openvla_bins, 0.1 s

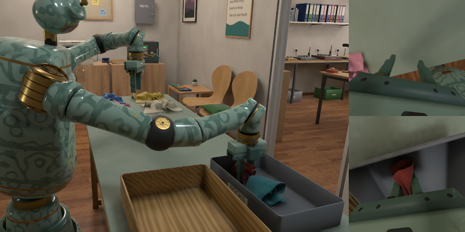R 219 191 980, -2 95 30, 95 -8 31, 20. L -163 -118 1334, -2 96 28, -20 27 -94, 60. Base. Camera 469, 2 -96 -28

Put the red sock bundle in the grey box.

128 128 128 128 128 128 72 128 128 128 128 128 128 138 128 128 128
